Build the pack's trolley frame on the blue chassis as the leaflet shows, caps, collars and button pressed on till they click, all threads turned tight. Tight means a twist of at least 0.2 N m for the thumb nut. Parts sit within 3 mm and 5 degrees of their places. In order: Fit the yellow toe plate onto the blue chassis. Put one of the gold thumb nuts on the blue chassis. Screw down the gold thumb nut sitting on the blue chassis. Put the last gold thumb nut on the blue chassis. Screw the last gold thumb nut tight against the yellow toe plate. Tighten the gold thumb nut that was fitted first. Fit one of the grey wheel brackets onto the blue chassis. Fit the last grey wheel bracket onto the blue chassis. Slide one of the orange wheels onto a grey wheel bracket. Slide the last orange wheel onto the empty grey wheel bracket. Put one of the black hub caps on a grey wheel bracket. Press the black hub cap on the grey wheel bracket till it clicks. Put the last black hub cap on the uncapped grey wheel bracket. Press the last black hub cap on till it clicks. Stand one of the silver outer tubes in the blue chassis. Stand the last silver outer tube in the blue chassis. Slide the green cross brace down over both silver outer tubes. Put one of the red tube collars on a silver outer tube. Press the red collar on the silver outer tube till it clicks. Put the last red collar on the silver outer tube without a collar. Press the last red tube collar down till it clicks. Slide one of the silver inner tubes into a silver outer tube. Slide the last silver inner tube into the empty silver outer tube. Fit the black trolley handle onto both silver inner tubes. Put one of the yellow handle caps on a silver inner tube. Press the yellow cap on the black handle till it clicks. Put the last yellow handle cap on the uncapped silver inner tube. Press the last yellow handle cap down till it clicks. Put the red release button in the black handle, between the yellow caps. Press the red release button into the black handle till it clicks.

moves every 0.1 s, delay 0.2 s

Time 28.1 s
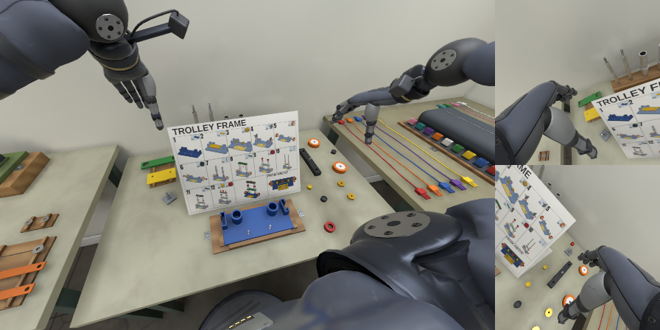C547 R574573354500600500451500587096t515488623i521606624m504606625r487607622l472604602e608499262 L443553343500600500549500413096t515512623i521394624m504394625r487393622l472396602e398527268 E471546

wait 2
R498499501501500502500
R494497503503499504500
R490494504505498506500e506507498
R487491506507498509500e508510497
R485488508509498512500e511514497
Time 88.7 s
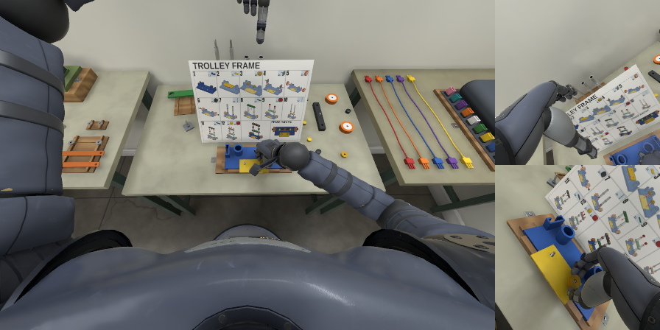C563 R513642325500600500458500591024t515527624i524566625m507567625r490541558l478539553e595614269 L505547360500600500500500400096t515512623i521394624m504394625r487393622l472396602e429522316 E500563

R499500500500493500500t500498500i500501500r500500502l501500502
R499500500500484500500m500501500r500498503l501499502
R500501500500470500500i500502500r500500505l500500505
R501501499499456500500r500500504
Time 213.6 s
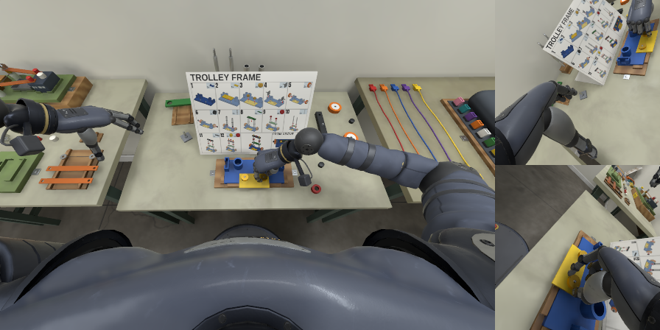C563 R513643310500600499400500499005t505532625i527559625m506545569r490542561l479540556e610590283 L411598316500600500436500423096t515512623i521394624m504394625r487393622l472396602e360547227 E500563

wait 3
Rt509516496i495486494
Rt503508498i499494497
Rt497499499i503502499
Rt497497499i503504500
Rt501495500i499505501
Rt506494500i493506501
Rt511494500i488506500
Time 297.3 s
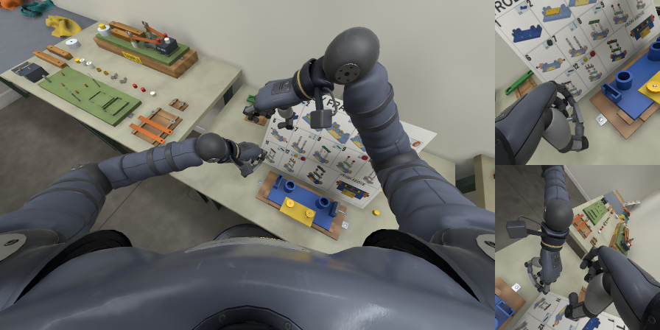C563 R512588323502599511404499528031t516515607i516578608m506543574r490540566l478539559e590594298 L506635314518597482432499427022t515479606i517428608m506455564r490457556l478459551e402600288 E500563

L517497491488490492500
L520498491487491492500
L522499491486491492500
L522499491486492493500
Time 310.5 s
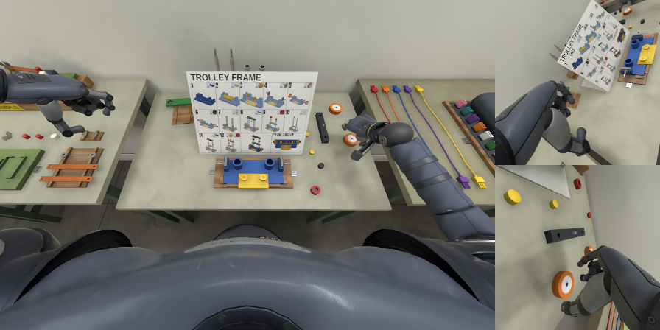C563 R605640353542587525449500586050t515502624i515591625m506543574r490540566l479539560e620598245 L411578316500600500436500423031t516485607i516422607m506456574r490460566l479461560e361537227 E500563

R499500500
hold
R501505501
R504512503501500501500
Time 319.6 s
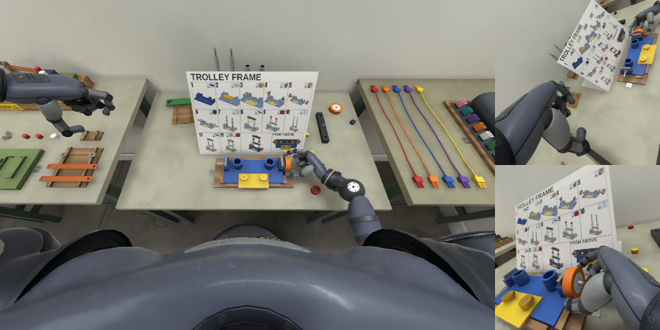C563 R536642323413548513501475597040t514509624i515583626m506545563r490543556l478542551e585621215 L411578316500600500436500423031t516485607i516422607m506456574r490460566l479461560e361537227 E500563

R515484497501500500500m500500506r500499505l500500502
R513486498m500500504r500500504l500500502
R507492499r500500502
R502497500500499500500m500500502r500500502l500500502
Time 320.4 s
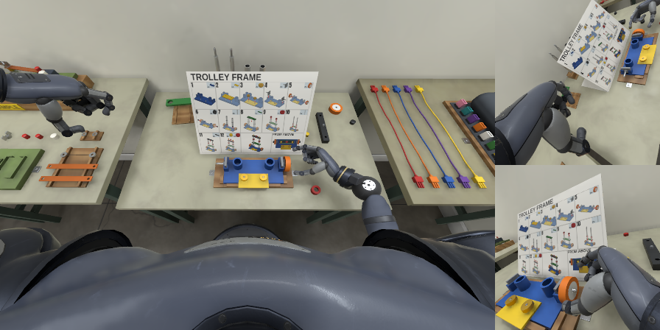C563 R542635322413548513500474596048t515504624i515589626m506543574r490541566l478540559e590619214 L411578316500600500436500423031t516485607i516422607m506456574r490460566l479461560e361537227 E500563

Lt503510513i498486515
Lt502519516i499478515
Rl500499501 Lt498524510i501480508
Lt498518503
Lt498509500i501496500
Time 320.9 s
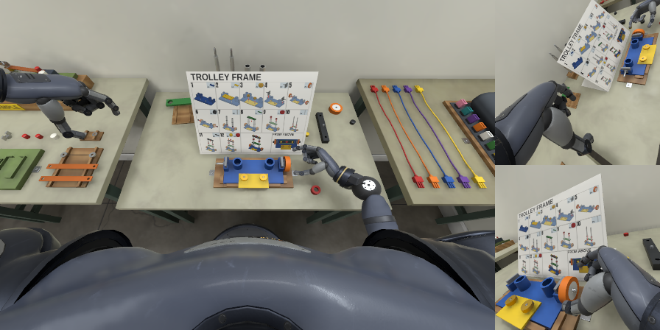C563 R542635322413548513500474596048t515504624i515589626m506543574r490541566l479540559e590619214 L411578316500600500436500423055t518499622i514402624m506456574r490460566l479461560e361537227 E500563

Li500498500
Lt499501500
R500499500 L501499501t499496501i499508502
R500490500 L508494508502504502500t500488501i500512502
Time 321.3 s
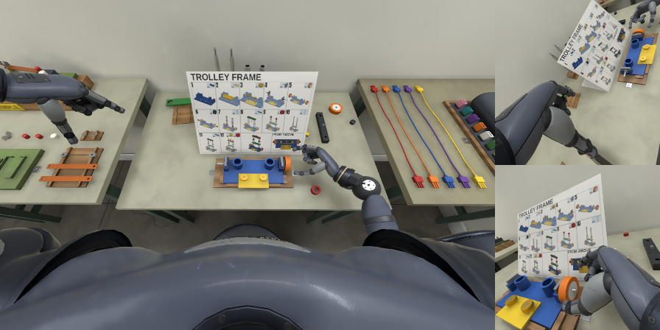C563 R542635322413548513500474596048t515504624i515589626m506543574r490541566l478539560e590619214 L411578316500600500436500423072t516512623i515394624m506456574r490460566l479461560e361537227 E500563

R500478500 L517487518504509504500t500487501i500511501
R500468500 L524482526505513505500t500488501i500504500
R500462500 L527479529506514506500t500494499i500504500
R500466500 L525481525505513505500t500504499i500505500m500500499
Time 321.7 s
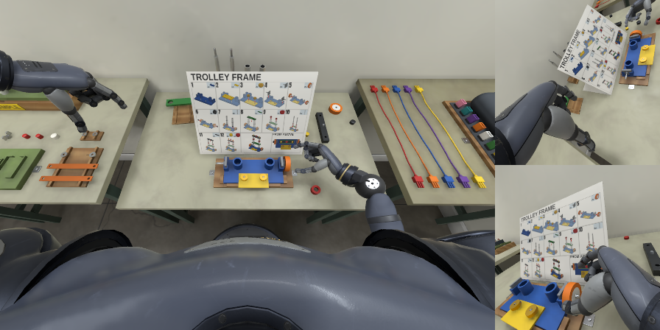C563 R542628322413548513500474596048t515504624i515589626m506543574r490541566l478539560e592618214 L416574321496600504429500429054t515500626i515406626m506456574r490460566l479461560e360541234 E500563

R500474500 L520484520504510504500t500502499i500502500m500501500
R501485500 L511491511503506502500t500496500i500503500m500500499
L504497503t500487500i500508501m500500498r500500498l500500498
Lt500499500i500501500m500499500r500500501l501500500
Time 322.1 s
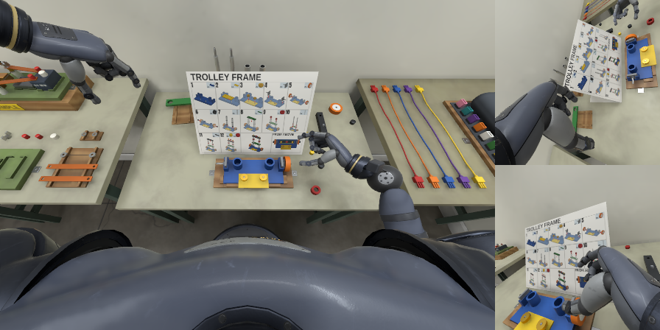C563 R542615322413548513500474596048t515504624i515589626m506543574r490541566l478539560e598614215 L425566331491599512418500443051t515500625i515410626m506457574r490460566l479461560e362554259 E500563

Li500497500m500500501r500500501
Li500494499r500500501l500500501
B502500494
B506500484
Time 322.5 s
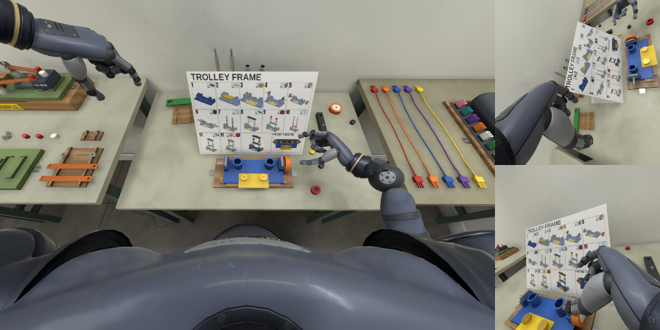C563 R543615322413548513500474596048t515504624i515589626m506543574r490541566l478539560e599614215 L426566332491599513418500443047t515496625i515411626m506456574r490460566l479461559e363555261 E500563

B512500472
B517499461
L501501503 B520499451
L502500502 B524499443
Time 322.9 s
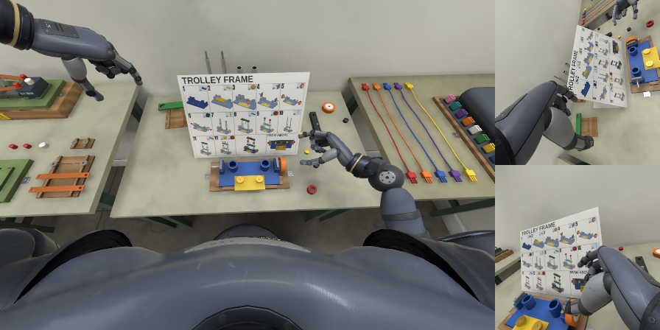C563 R543614322413548513500474596048t515504624i515589626m506543574r490541566l478539560e599614217 L426566332491599513418500443049t515497625i515409625m506456574r490460566l478461560e363555258 E500563

R501500499 B527498436
B530498429
B531498426
L501500501 B532498425
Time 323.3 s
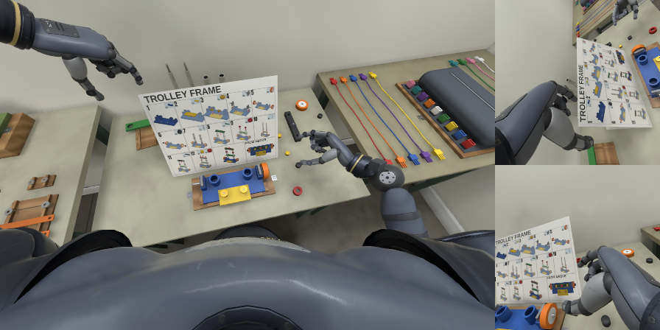C563 R543615322413548513500474596048t515504624i515589626m506543574r490541566l478539560e599614217 L426566332491599513418500443049t515497625i515409625m506456574r490460566l478461560e362555256 E500563

B532498423
B531498425
R501500500 B530498428
B528498433
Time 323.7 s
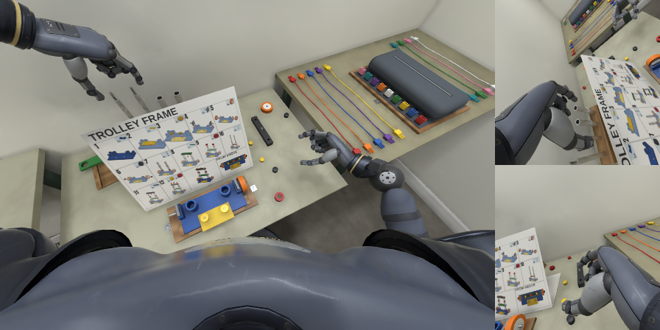C563 R543615322413548513500474596048t515504624i515589626m506543574r490541566l478539560e599614216 L426566332491599513418500443049t515497625i515409625m506456574r490460566l478461560e362555256 E500563

B525498440
B521499450
B517499460
R499499499 L499499498 B513499469
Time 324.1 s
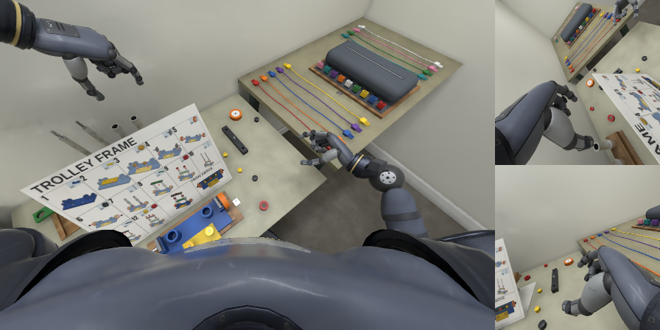C563 R543615321413548513500474597048t515504624i515589626m506543574r490541566l478539560e599614215 L426566332491599513418500443049t515497625i515409625m506456574r490460566l478461560e363555261 E500563

B508499480
L499500499 B503499492
R499499499 L498500498
hold
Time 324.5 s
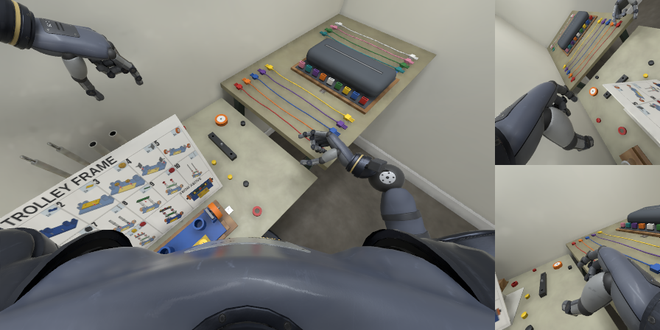C563 R543615322413548513500474597048t515504624i515589626m506543574r490541566l478539560e599614215 L426566332491599513418500443049t515497625i515409625m506456574r490460566l478461560e363555261 E500563

hold
hold
L512499505500497500500
L525496508501494500500
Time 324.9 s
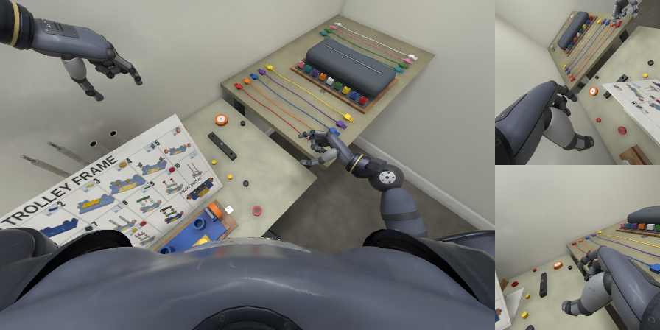C563 R543615322413548513500474596048t515504624i515589626m506543574r490541566l478539560e599614216 L425566332491599513418500443049t515497625i515409625m506456574r490460566l478461560e363555261 E500563

L538494513502491501500
L547494517502488501500
L552494518503488501500
L552494517504490501500
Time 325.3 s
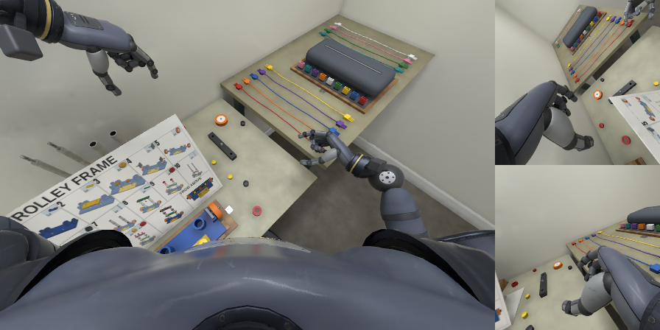C563 R543615322413548513500474596048t515504624i515589626m506543574r490541566l478539560e599614216 L438564336489599513424500435049t515497625i515409625m506456574r490460566l478461560e368557272 E500563

L552494517505491501500
L551495517506492501500
L551496518507493501500
L551497519508495501500
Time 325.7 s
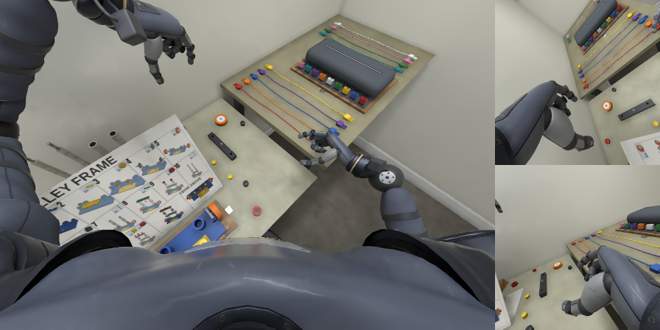C563 R543615322413548513500474596048t515504624i515589626m506543574r490541566l478539560e599614215 L457562343486598516434503425049t515497625i515409625m506456574r490460566l478461560e383557295 E500563

L551500520510498502500
L549503522512501503500e539495522
L544507525514504504500e533499516
L538512527515507504500e524506510
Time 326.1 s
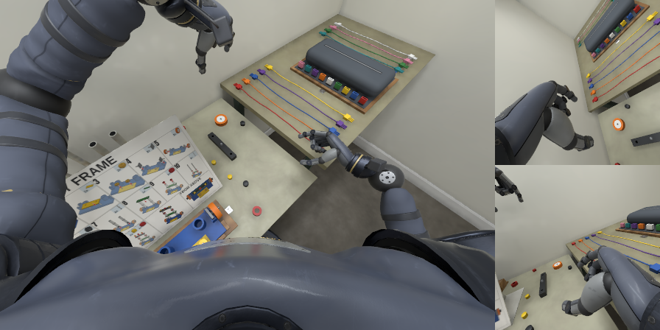C563 R542615322413548513500474596048t515504624i515589626m506543574r490541566l478539560e599614215 L482561353481594528439512422049t515497625i515409625m506456574r490460566l478461560e402555310 E500563

L526518527515510503500e511512503
L514523527514512503500
L502529526513514502500
L494532525512516502500
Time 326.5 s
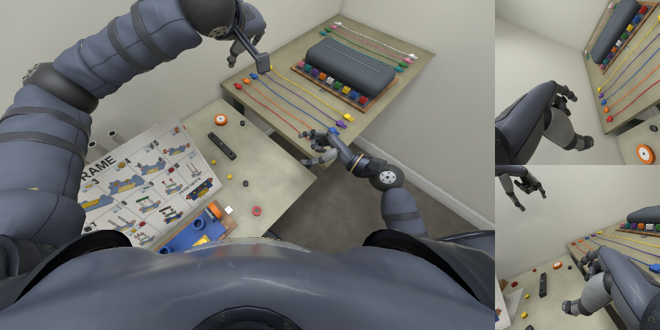C563 R542614322413548513500474597048t515504624i515589626m506543574r490541566l478539560e599614215 L497566365480585550430523433049t515497625i515409625m506456574r490460566l478461560e413555315 E500563

R499500500 L485538523510517502500
L480542522508518502500
R500500500 L476545519505518503500e469512478
L474548516503517504500e473503481
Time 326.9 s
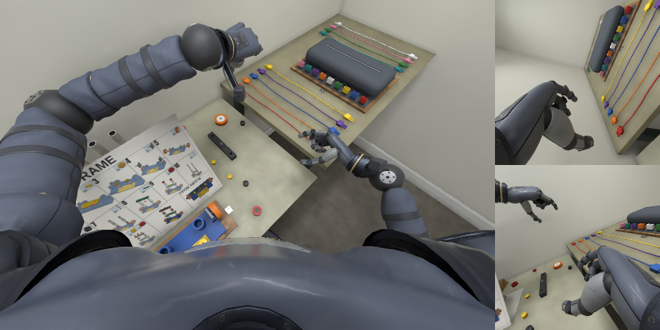C563 R542614322413548513500474596048t515504624i515589626m506543574r490541566l478539560e599614216 L495580376491575566416530455049t515497625i515409625m506456574r490460566l478461560e405565310 E500563

R500500500 L473549513500516504500
L473547509498515504500
L477540506498512504500
L482535503497510504500
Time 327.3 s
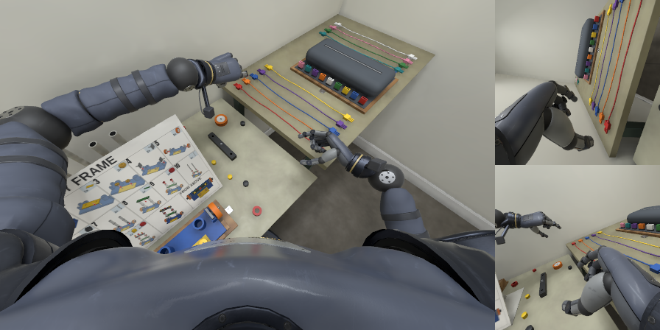C563 R543615322413548513500474596048t515504624i515589626m506543574r490541566l478539560e599614216 L486599382502573569406526476049t515497625i515409625m506456574r490460566l478461560e394568302 E500563

L485532501496509505500
L485532500495507506500e503485505
L486533498495506506500e503508501
L487536495494507506500
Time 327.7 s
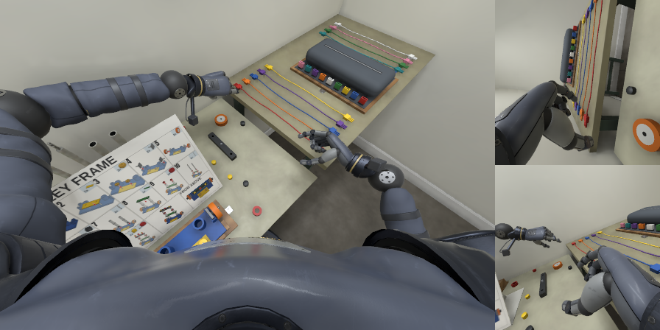C563 R542615322413548513500474596048t515504624i515589626m506543574r490541566l478539560e599614216 L476617384508576564402517492049t515497625i515409625m506456574r490460566l478461560e392559303 E500563

L487540493492508508500
L488541491491507509500
L492531492493505508500
L496519495495502505500
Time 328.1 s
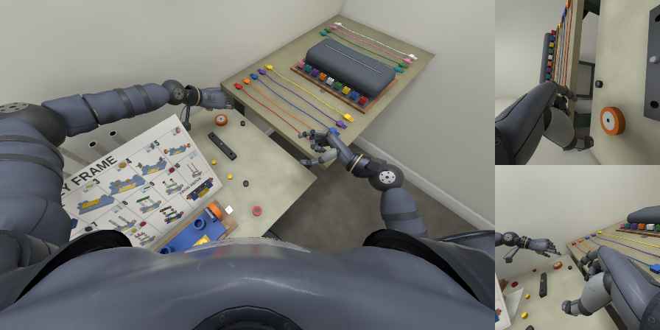C563 R543614322413548513500474596048t515504624i515589626m506543574r490541566l478539560e599614216 L470634382506583555400506501049t515497625i515409625m506456574r490460566l478461560e394566302 E500563

L498508498
L499502499e501497502
hold
hold
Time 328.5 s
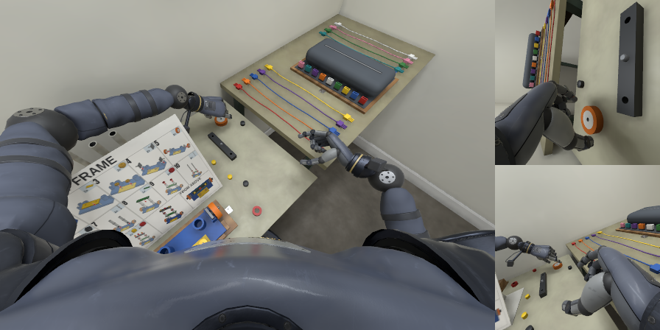C563 R542615322413548513500474596048t515504624i515589626m506543574r490541566l478539560e599614216 L468641380502587550400501504049t515497625i515409625m506456574r490460566l478461560e396570303 E500563

L500509503500500501500
L500517506
L500520507
L500516506
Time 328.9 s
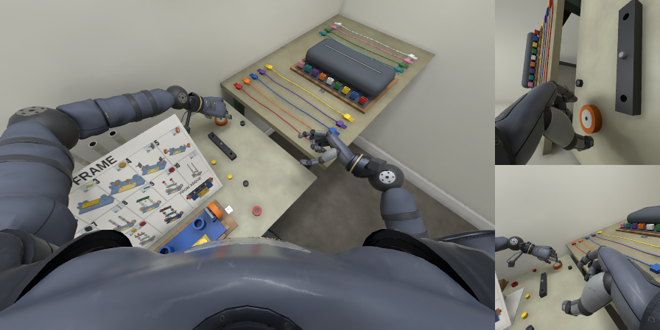C563 R542614322413548513500474596048t515504624i515589626m506543574r490541566l478539560e599614216 L468644381501587550400500503049t515497625i515409625m506456574r490460566l478461560e397570304 E500563

L499509503
L499503501
hold
L500500500
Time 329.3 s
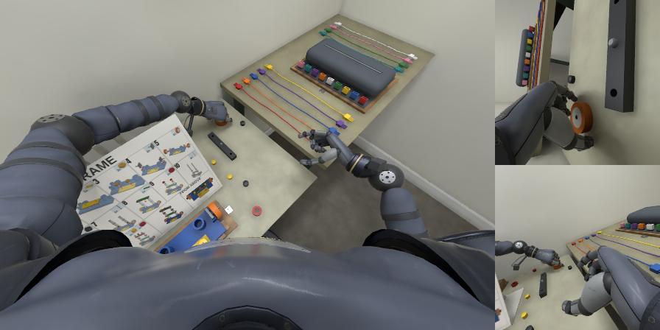C563 R542614322413548513500474596048t515504624i515589626m506543574r490541566l478539560e599614216 L468649382501587550400500503049t515497625i515409625m506456574r490460566l478461560e400575304 E500563

Lt500497500i500505500
Lt500496500i500506500
Li500506500
Lt500496500i500506500
Lt500496500i500506500
Li500505500
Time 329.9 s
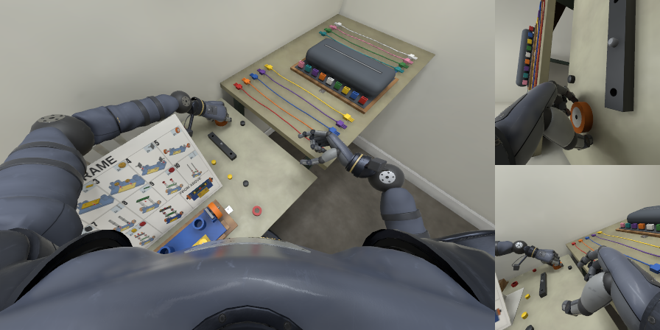C563 R542614322413548513500474596048t515504624i515589626m506543574r490541566l478539560e599614216 L468650383501587550400500503044t515494625i515414625m506456574r490460566l478461560e400575304 E500563

Lt500497500i500505500
Lt500497500i500505500
Lt500500499i500501500
Lt501492499i501508499m500500499r500500499l500500499
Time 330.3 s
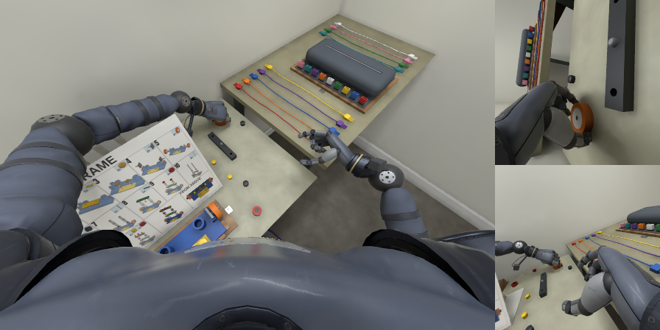C563 R542614322413548513500474596048t515504624i515589626m506543574r490541566l478539560e599614216 L468649383501587550400500503037t515491625i515420625m506456574r490460566l478461560e400575304 E500563

Lt501484499i502515498m500500497r500500497l501500497
Lt501479498i502520497
L501499500m500500497r500500497l501499497
L501493500t501479497i502522496m500500497r500500497l501499497
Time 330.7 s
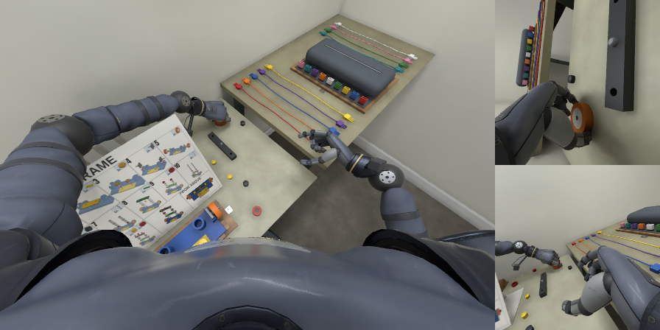C563 R542614322413548513500474596048t515504624i515589626m506543574r490541566l478539560e599614216 L468649383501587550400500503035t516489624i515422625m506456573r490460565l479461558e400575304 E500563

L500487500m500500497r500500497
L500485500m500500497r500500497l500500498
L500487499m500500497r500500497l500500498
L500492500
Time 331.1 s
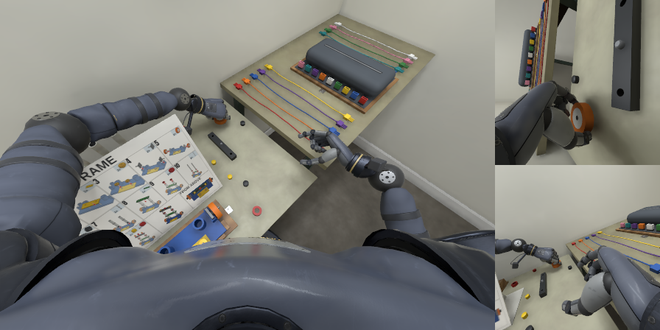C563 R542614322413548513500474596048t515504624i515589626m506543574r490541566l478539560e599614215 L468646383501587550400500503034t516488624i515422625m506456569r490460561l479460554e399574304 E500563

Lm500500497r500499498l500499498
hold
hold
L503487498495497501500m500499498r499499499l500499499e502483507
L507473496489493501500
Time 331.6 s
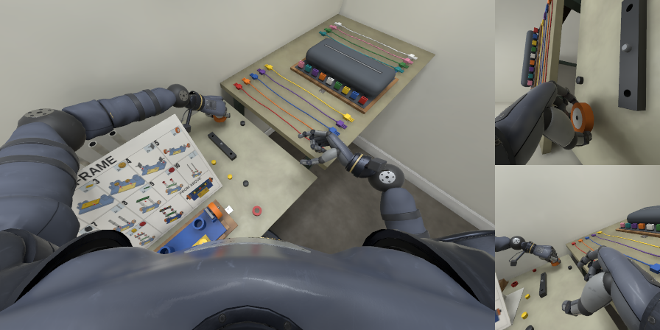C563 R542614322413548513500474596048t515504624i515589626m506543574r490541566l478539560e599614216 L468643383501587550400500503034t516488624i515422625m506456565r491459558l479460552e398572304 E500563

L509463493487491501500
L507461488485489500500t500479497r500499499
L504458485486488499500e496466502
L502457482486488498500e493467499
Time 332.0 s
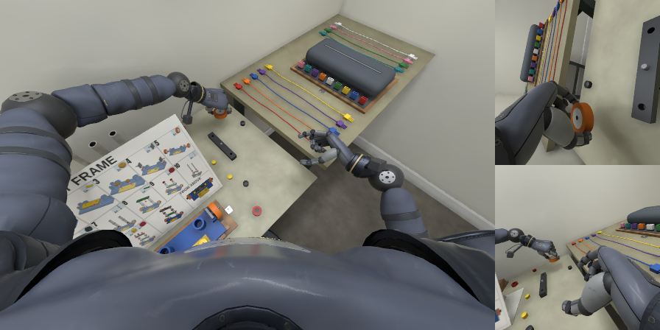C563 R542615322413548513500474596048t515504624i515589626m506543574r490541566l478539560e599614215 L470634380497592538400498495035t516488624i515422625m506455563r490458557l478458551e399562307 E500563

L501457478486488497500e490470495
L500457475487487497500e488473492
L499455474488486497500e487470489
L496458471488486497500
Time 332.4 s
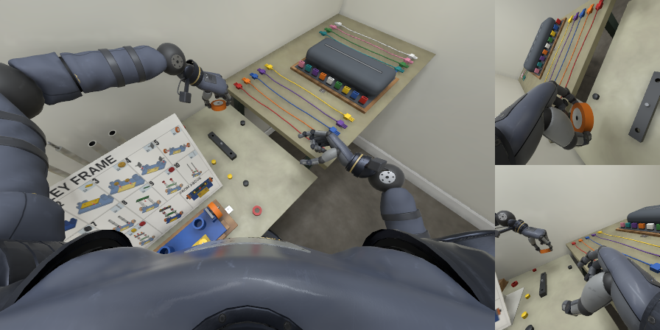C563 R542614322413548513500474597048t515504624i515589626m506543574r490541566l478539560e599614216 L472616372494598517403498478035t515488624i516422625m506455563r490458556l478458551e396548307 E500563

L494457470488486497500
L493458470488486497500
L493459469488485497500e485477481
L493460469489485498500e486477480
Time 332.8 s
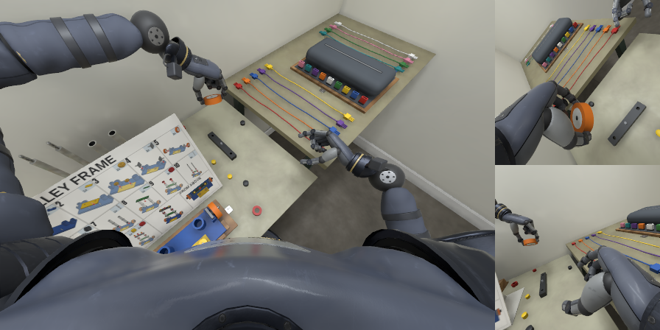C563 R542614322413548513500474597048t515504624i515589626m506543574r490541566l478539560e599614216 L470596359497600499409497458035t515488624i516422625m506455563r490458556l478458551e389536300 E500563

L493462469488486498500e487480480
L493465470488487498500
L495471475490489498500
L496479482493492498500
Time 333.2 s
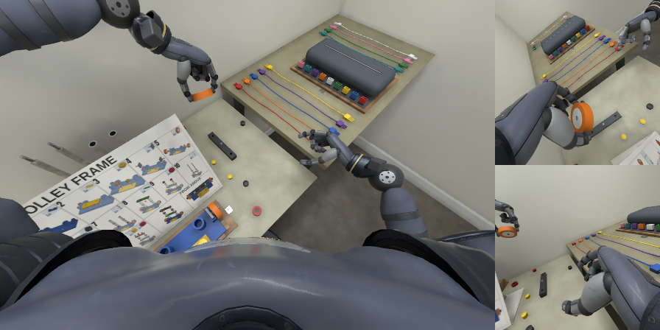C563 R542615322413548513500474596048t515504624i515589626m506543574r490541566l478539560e599614216 L467580345503598482421492440035t515488624i515422625m506455563r490458556l478458551e383527292 E500563

L498488491496496499500
L499496497t502479497r500499499
hold
hold
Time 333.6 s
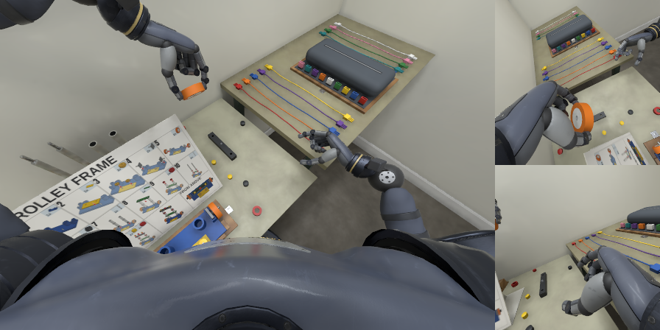C563 R542615322413548513500474596048t515504624i515589626m506543574r490541566l478539560e599614216 L466570336508596473428487432035t515488624i515422625m506455563r490458556l478458551e379524286 E500563

L501500500 B500500501
B498500507
B493500517
B488500527
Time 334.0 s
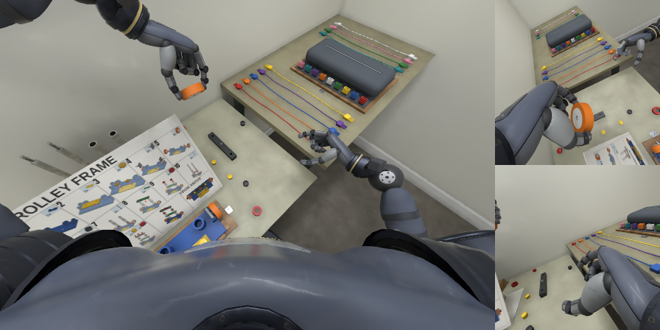C563 R542615322413548513500474596048t515504624i515589626m506543574r490541566l478539560e599614216 L465570336508596472428486432035t515488624i515422625m506455563r490457556l478458551e379524286 E500563

L497499498 B484500535
R499499498 L498499498 B480499543
L500499499500499500500 B475499552
B472499557
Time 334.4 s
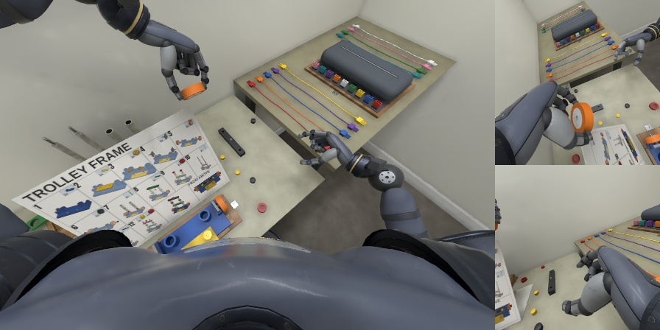C563 R542615322413548513500474597048t515504624i515589626m506543574r490541566l478539560e599614215 L466570336508596472428486432035t515488624i515422625m506455563r490457556l478458551e379524286 E500563

R499499499 L499499498 B471499561
B470499566
B468499570
B468499571
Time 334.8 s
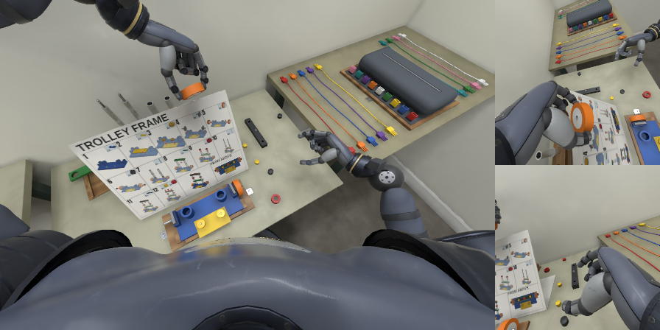C563 R542615322413548513500474597048t515504624i515589626m506543574r490541566l478539560e599614217 L465570336509596472429486431035t515488624i515422625m506455563r490457556l478458551e377524281 E500563

B470499570
B471499567
B473499562
B476499556
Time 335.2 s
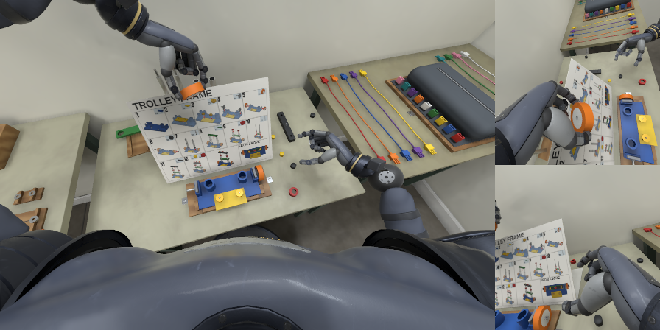C563 R542614322413548513500474596048t515504624i515589626m506543574r490541566l478539560e599614216 L465570336509596472429486431035t515488624i515422625m506455563r490457556l478458551e379524286 E500563

B480500547
L501500501 B484500538
B489500528
R502501501 B494500519
